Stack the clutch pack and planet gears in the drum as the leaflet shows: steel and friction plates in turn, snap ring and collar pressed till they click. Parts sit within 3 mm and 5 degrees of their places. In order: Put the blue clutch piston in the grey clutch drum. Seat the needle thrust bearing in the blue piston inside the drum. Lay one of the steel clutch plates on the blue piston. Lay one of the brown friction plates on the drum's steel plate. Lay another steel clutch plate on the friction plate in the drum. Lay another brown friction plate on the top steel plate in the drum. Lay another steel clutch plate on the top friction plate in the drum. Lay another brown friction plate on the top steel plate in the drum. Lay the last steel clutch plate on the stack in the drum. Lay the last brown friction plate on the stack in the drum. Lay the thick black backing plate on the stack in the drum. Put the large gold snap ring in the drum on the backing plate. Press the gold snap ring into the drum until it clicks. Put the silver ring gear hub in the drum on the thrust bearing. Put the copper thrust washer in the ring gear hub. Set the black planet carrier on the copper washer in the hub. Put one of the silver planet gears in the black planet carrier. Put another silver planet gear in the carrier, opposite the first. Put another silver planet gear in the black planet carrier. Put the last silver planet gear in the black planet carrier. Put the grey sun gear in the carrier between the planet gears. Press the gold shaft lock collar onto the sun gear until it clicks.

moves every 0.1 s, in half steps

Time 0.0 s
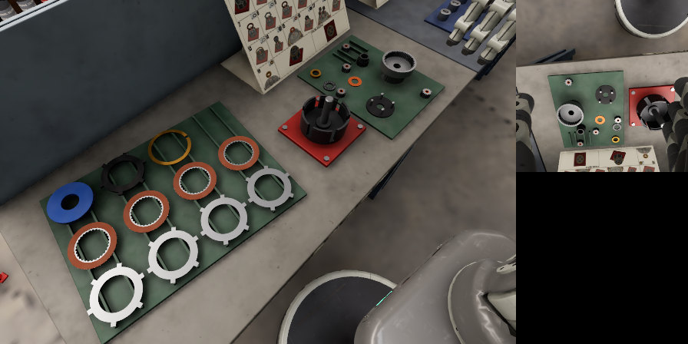C560 R609587375500600500420500440152t500408676i530590678m500590678r470590678e601492280

hold
B505500500
B518500500
B533500500
B541500500
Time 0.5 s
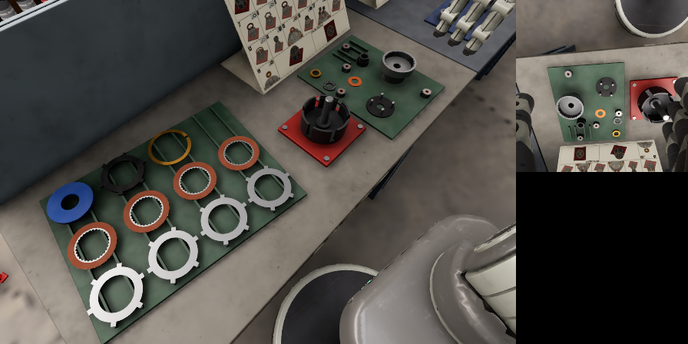C560 R603587383500600500420500440152t500408676i530590678m500590678r470590678e597491286

B540500500
B529500500
B513500500
hold
hold
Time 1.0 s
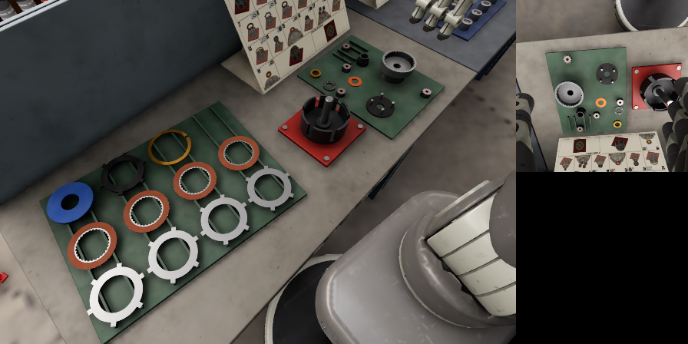C560 R597587391500600500420500440152t500408676i530590678m500590678r470590678e589492296

hold
hold
hold
hold
Ri500502499r500502499
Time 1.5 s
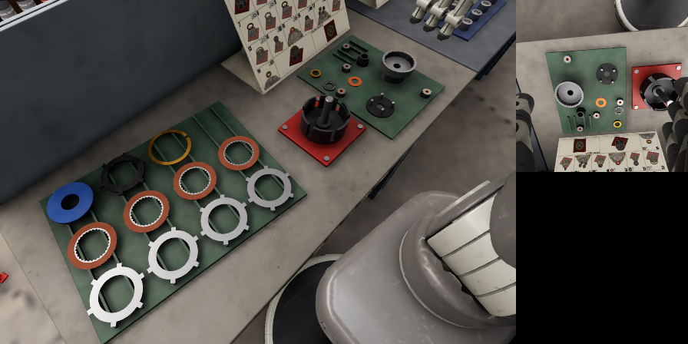C560 R597587391500600500420500440152t500408676i530590678m500590678r470590678e589492296

Ri500511495r500511495
Ri500517491r500517491
Ri500523487r500523487
Ri500521487r500521487
Ri500518487r500518487
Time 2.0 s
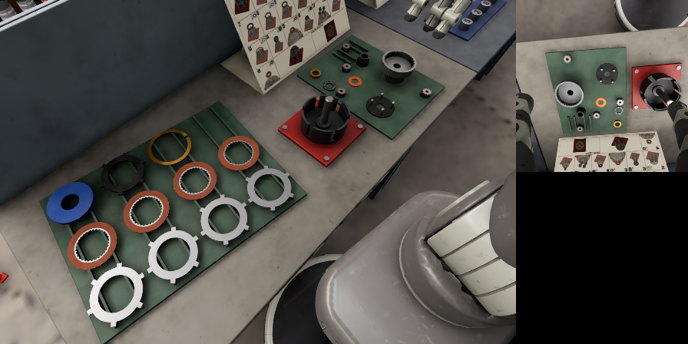C560 R597587391500600500420500440152t500407676i530617664m500590678r470617664e589492296

Ri500511491r500511491
hold
hold
R480506493500502500500t500509500m500492500
R457512486t500512500m500488500
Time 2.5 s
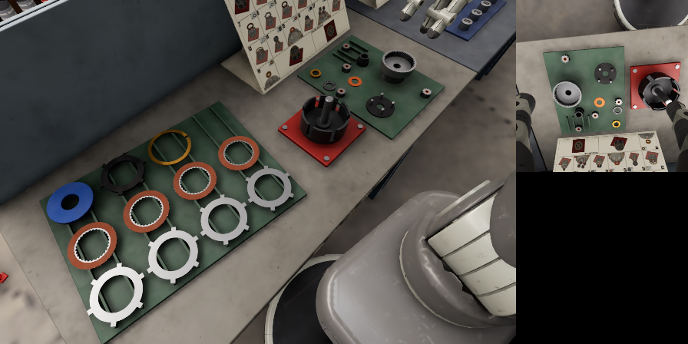C560 R594588390500600500419500441150t500412677i530624657m500585679r470624657e588491296

R427518478500504500500t500511500m500489500
R407524471500506500500t500509499m500490499
R398530466500506500500t500508499m500491499
R396530466500506500500t500507500m500496500
R394530466500506500500t500503500
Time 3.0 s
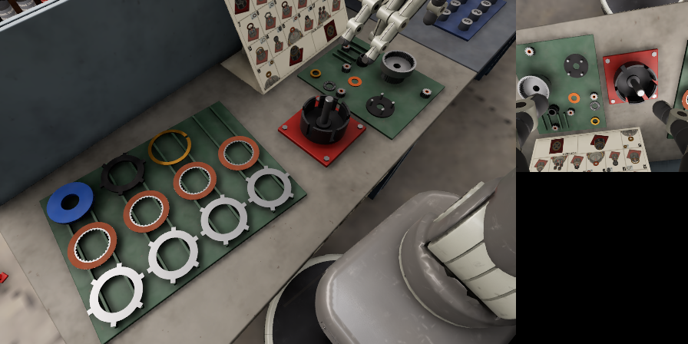C560 R568595382501600500416501445123t500425676i530625657m500572678r470625657e577489291

R394530466500506502500t500503501i500497502m500487501r500497502
R394530466500506502500t500499500i500501500m500497500r500501500
R394530466500508502500t500503499
R394530466500506502500t500502499i500502499r500502499e499502510
R396530466500506502500e507504522
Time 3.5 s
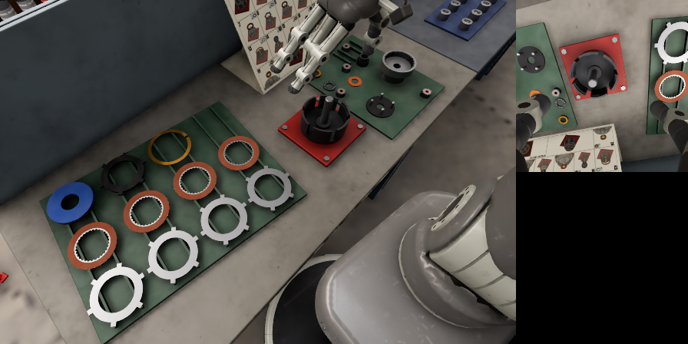C560 R538604372501600500413501451118t500428676i530626656m500568678r470626656e572488291

R396530466500506502500e508506532
R392530466500506502500m500501500e508510544
R392530468500506502500
R394530468500506502500
R396530466500506502500
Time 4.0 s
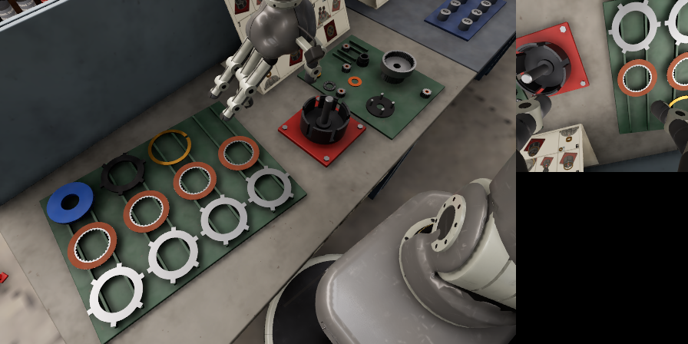C560 R509613362501600500410501457118t500428676i530625657m500569678r470625657e572492305

R394530466500506502500
R392530466502506502500
R394530466502506502500
R394528466500508502500
R394530466500508502500
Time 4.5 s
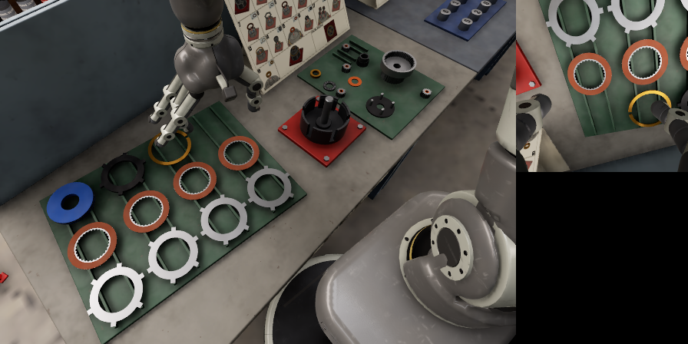C560 R482620354501600500407501463118t500428676i530625657m500569678r470625657e559499322

R394530468502506502500e433538546
R394530468502506504500e430540540
R394530468500506504500
R396528468500506502500
R394528466502506502500
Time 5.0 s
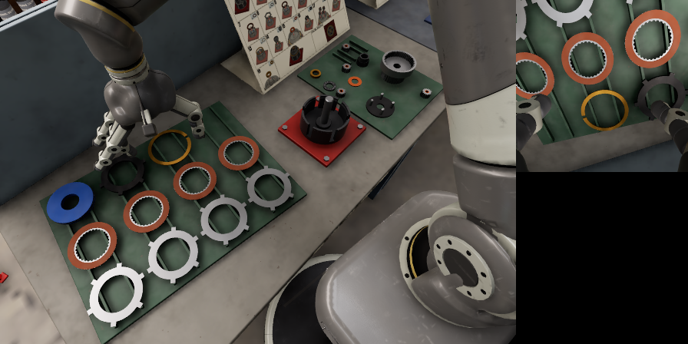C560 R452629344501600499405501469118t500428676i530625657m500569678r470625657e537512332

R394530466502506502500
R394530468500506502500
R393530470500506502500
R393530470502506502500e418564490
R394528468502506504500
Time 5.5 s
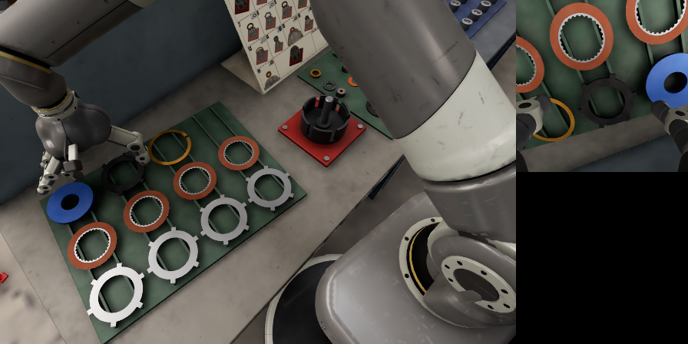C560 R419638333501600500403501476118t500428676i530625657m500569678r470625657e511528330

R396530468502506504500
R395532470502508502500
R399536473500506502500
R407538475500504504500
R435534482502504504500
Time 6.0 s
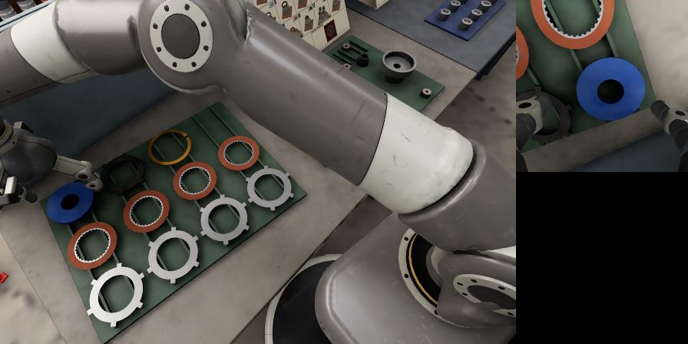C560 R394647325501600499402501481118t500428676i530625657m500569678r470625657e489551319

R462528492
R484516501
R496504504500500502500
hold
hold
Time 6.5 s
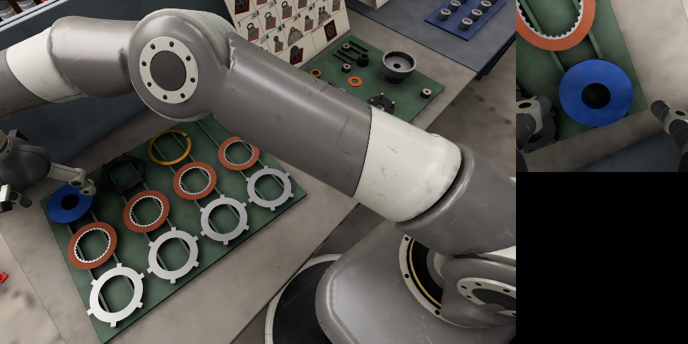C560 R389651324500600500402500482118t500428676i530625657m500569678r470625657e484557316

hold
hold
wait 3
R504512504
R508524506
R508528504
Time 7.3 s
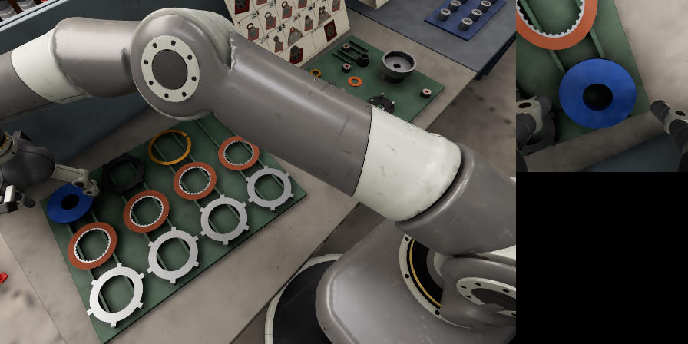C560 R390654325500600500402500482118t500428676i530625657m500569678r470625657e485558317

R506526502
R504524502
R502520502
R500512500
hold
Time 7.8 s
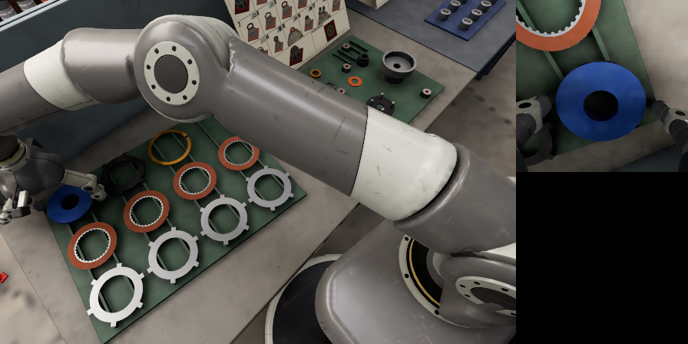C560 R391660325500600500402500482118t500428676i530625657m500569678r470625657e484560318

hold
Rt500505500m500497500
Rt500512500m500489500
Rt500512500m500489500
Rt500509500m500490500
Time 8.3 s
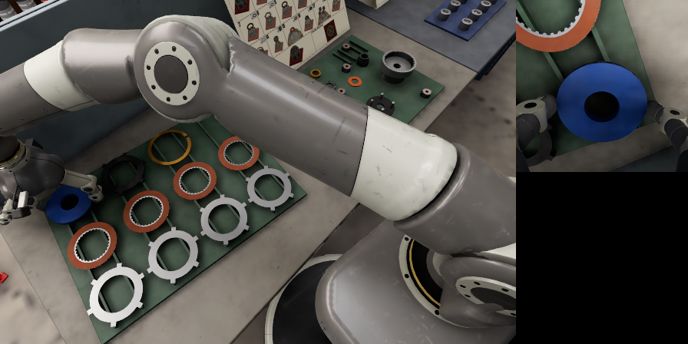C560 R391660325500600500402500482101t500437676i530625657m500561678r470625657e484560318

Rt500494500m500500499
Rt500499501i500499501m500491500r500499501
Rt500506501i500495504m500482500r500495504
Rt500513501i500491508m500476499r500491508
Rt500514501m500480499
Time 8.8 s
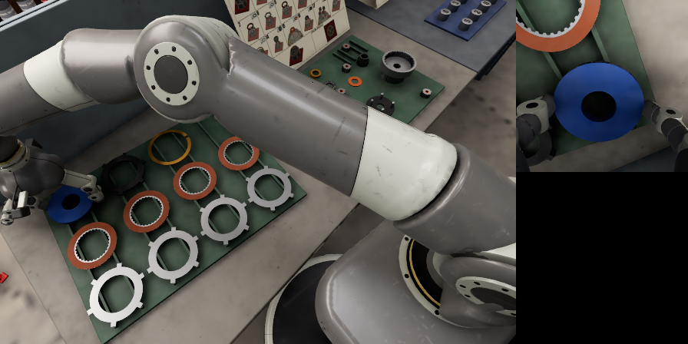C560 R391660325500600500402500482098t500434676i530619662m500556678r470619662e484560318

R500498500t500519499i500492506m500476497r500492506
R500494500i500492506r500492506
R500488500i500492506m500475497r500492506
R500484500i500492505r500492505
R500484500t500517500i500496503r500496503
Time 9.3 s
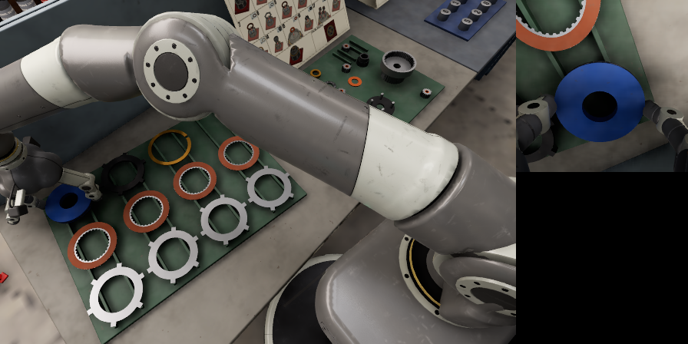C560 R391658325500600500402500482097t500436676i530607671m500557678r470607671e485559317

R500484500
Ri500498501r500498501
Ri500500499r500500499
hold
hold
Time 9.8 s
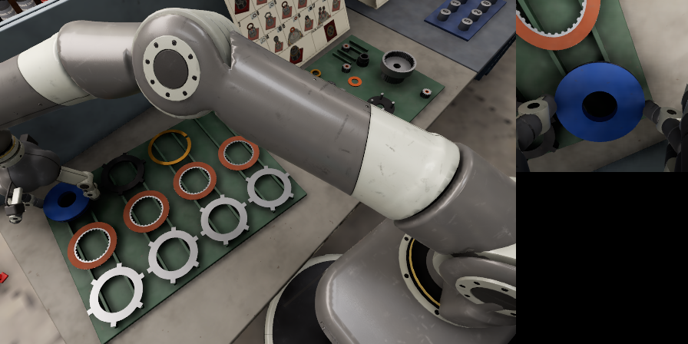C560 R391656325500600500402500482097t500436676i530602674m500557678r470602674e485558317

R516484507500502500500e513484517
R535470514500504500500
R565464526500506500500
R588468531500506500500
R600472535498508500500
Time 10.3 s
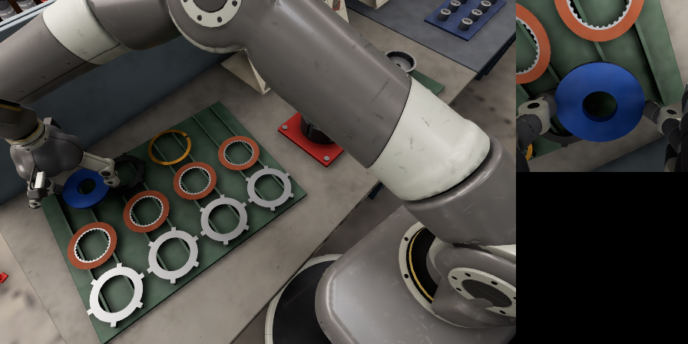C560 R406649331499600501401499487097t500436676i530602674m500557678r470602674e496544326

R606474538498510498500
R608476540500510498500e580434534
R610478540500508498500
R610480540498508498500
R608480540498510498500
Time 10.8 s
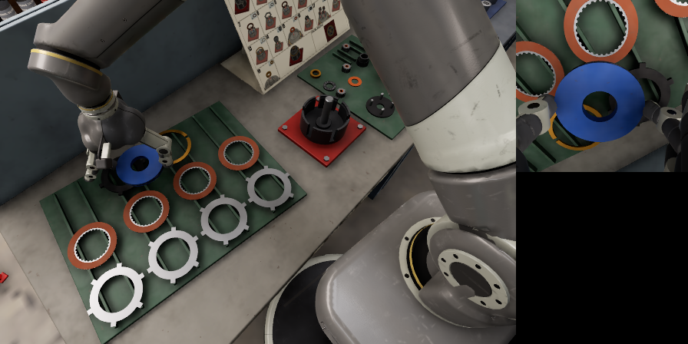C560 R437644342499600500400499496097t500436676i530602674m500557678r470602674e519525334

R608480538498510498500
R608480538498508498500
R608480540500508498500e578460500
R608480542500510498500
R606480540498510498500
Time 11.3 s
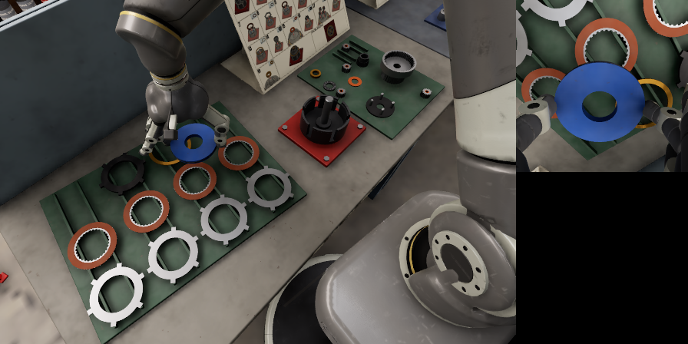C560 R467638353499600500400499505097t500436676i530602674m500557678r470602674e542511334

R606480540498510498500
R606480538500508498500
R608480540500508498500
R608480540498510498500
R608480540498510498500
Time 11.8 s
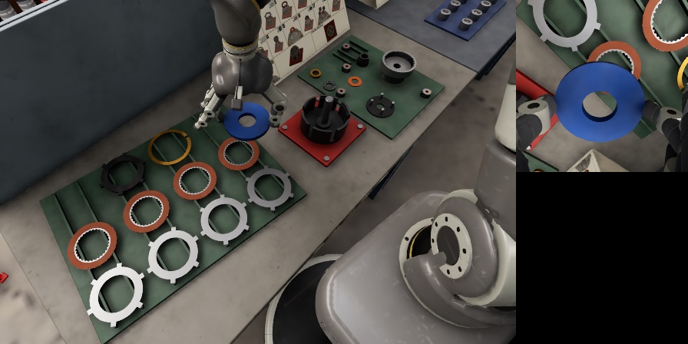C560 R494634363499600500401499512097t500436676i530602674m500557678r470602674e561502326

R606480540500508498500e556480469
R606480538500508498500e552482471
R608480540500510498500e546484468
R608484540500510498500
R606490538498510498500
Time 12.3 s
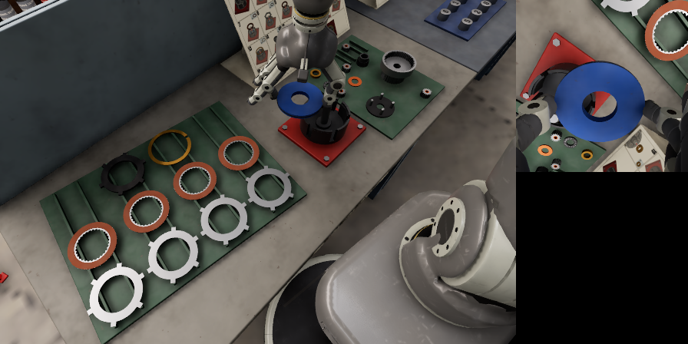C560 R527628375500600500402500522097t500436676i530602674m500557678r470602674e575497317

R600498535498508498500
R579514528500506498500
R551530519
R524544509500502498500
R506552502
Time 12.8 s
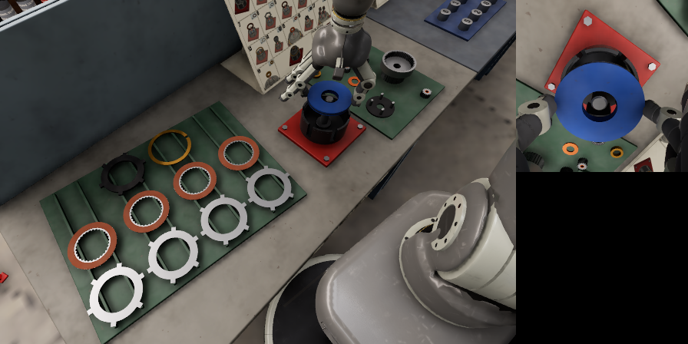C560 R542636381500600499403500526097t500436676i530602674m500557678r470602674e582499320

R500550500
R498542500502500500500
R498522498
R500504498
hold
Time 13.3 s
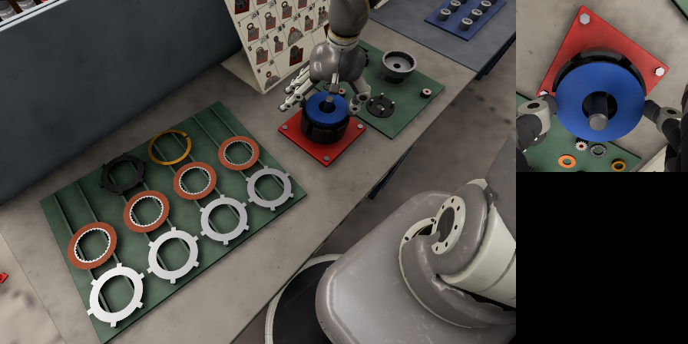C560 R542644380500600500403500526097t500436676i530602674m500557678r470602674e581502326

hold
R500502500
R502504500
R502508498
R500512500t500513500i500505497m500480498r500505497
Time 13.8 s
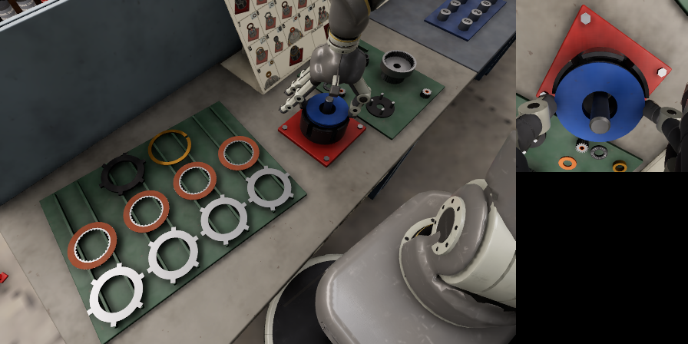C560 R542645380500600500403500526097t500436676i530602674m500557678r470602674e582503326

R500510500t500504500i500502499m500493500r500502499
Rt500499500i500501500m500501500r500501500
Rt500498500i500499500m500502500r500499500
Rt500497500m500503500
Rt500496500m500504500
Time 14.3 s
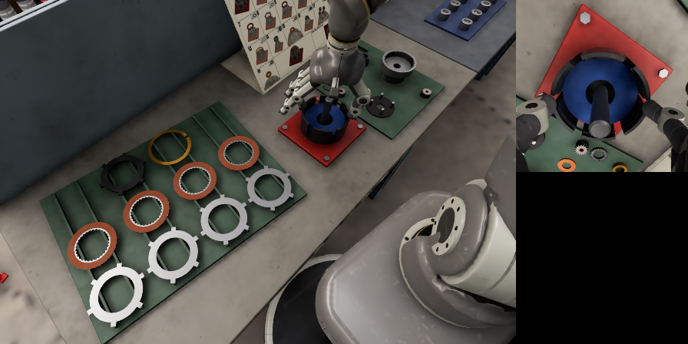C560 R542646380500600500403500526102t500434676i530601674m500559678r470601674e582503327

Rt500494500i500512493m500510500r500512493
Rt500496500i500516489m500511500r500516489
Rt500498500m500506500
Ri500506496m500501500r500506496
Ri500512490r500512490
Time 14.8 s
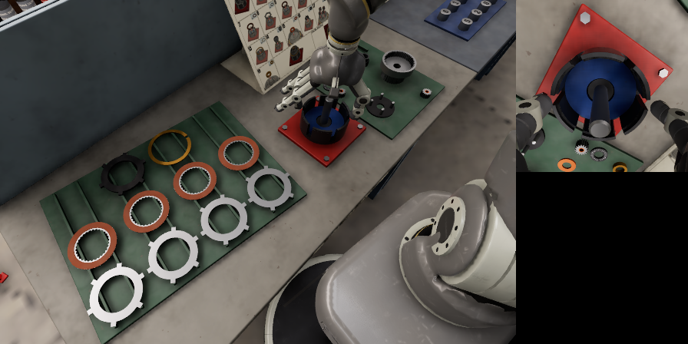C560 R542646380500600500403500526116t500429676i530613667m500569678r470613667e582503327

Rt500501500
hold
hold
R500478500
R500458500i500501499r500501499
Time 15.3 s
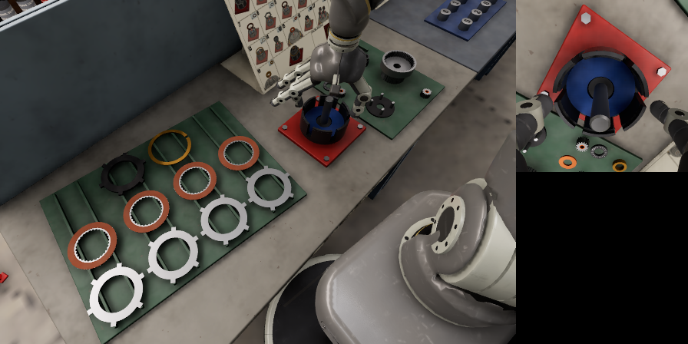C560 R542643380500600500403500526115t500430676i530624657m500568678r470624657e582502326

R500450500
R502456506t500503500m500496500
R505478526498494500500t500512500m500489500e514504503
R511502549498488500500m500488500e522524533
R518528571500482500500m500488500e525540559
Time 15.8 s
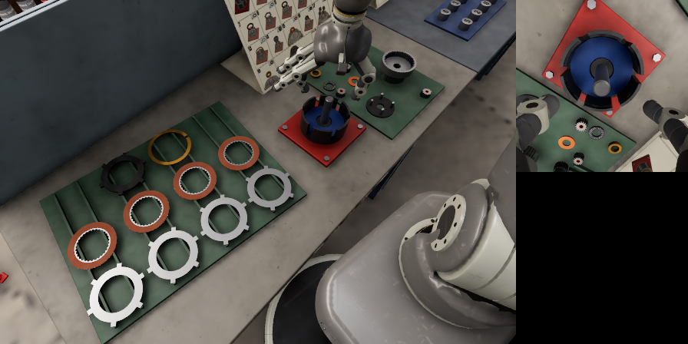C560 R544637388500600500402500519095t500439676i530625657m500558678r470625657e584502324

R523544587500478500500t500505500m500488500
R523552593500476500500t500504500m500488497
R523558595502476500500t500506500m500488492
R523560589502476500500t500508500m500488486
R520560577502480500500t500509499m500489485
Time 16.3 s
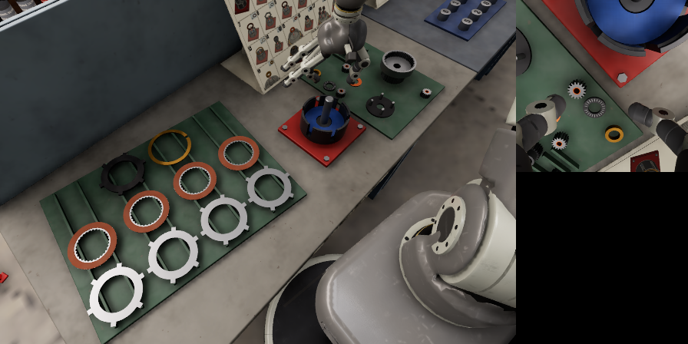C560 R551652413500600499400500497068t500447676i530625657m500538668r470625657e589520345

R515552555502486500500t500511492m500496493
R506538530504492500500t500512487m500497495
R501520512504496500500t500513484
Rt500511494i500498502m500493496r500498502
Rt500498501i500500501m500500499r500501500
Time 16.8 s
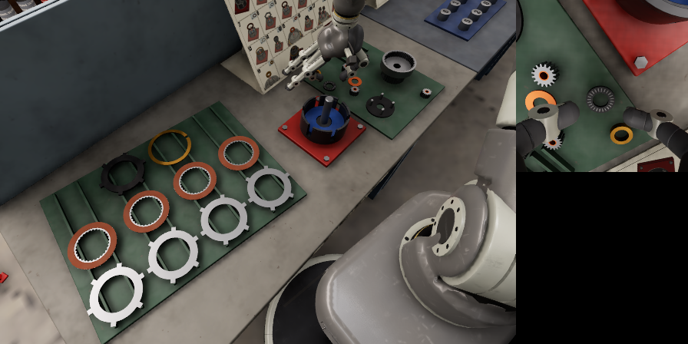C560 R552659419500600500400500491043t500465662i530624657m500531659r470624657e590528352

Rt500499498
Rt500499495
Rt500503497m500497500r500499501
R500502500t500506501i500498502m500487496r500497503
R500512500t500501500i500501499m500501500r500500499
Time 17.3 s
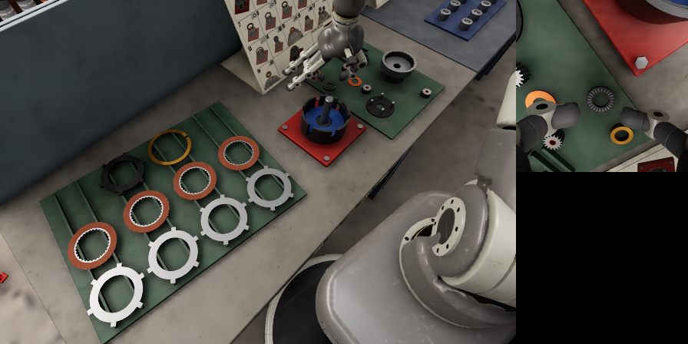C560 R552660419500600500400500491037t500466660i530623659m500526658r470623658e590528352

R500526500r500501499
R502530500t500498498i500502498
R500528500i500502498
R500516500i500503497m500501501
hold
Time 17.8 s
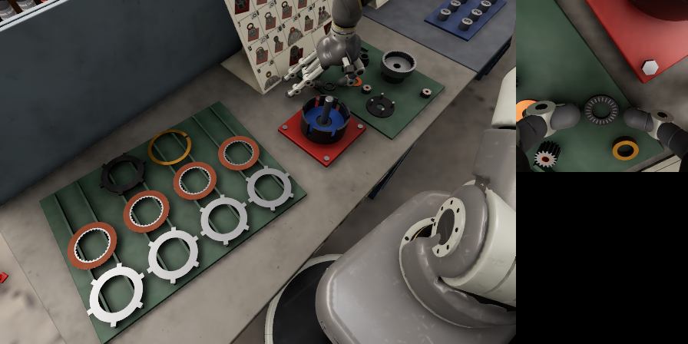C560 R552666419500600500400500491045t500465658i530622659m500533660r470625657e590532354

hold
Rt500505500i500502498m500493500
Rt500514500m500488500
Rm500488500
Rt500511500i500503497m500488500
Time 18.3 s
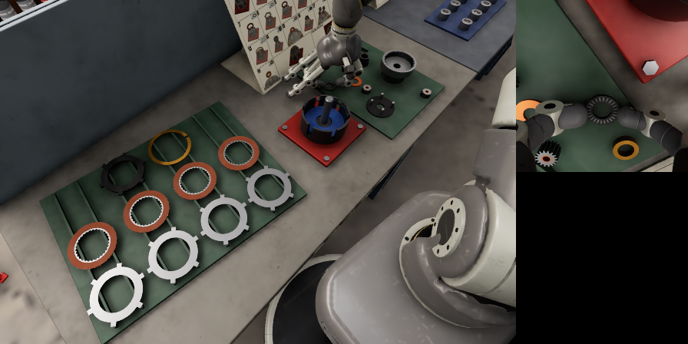C560 R552666419500600500400500491030t500472659i530621660m500526661r470625657e590532354

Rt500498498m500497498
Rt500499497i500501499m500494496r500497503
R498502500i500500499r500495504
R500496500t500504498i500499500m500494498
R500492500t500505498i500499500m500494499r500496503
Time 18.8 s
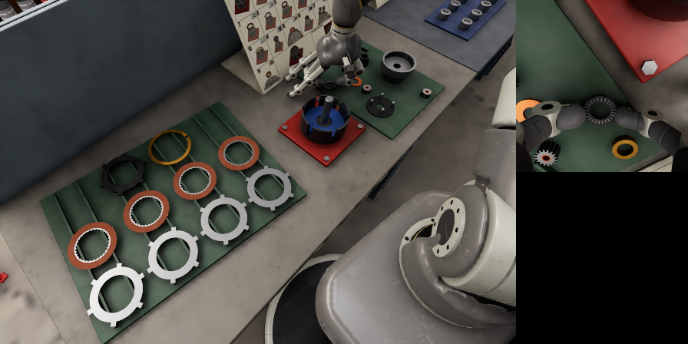C560 R552665419500600500400500491030t500471658i530616664m500524659r470620661e590532354

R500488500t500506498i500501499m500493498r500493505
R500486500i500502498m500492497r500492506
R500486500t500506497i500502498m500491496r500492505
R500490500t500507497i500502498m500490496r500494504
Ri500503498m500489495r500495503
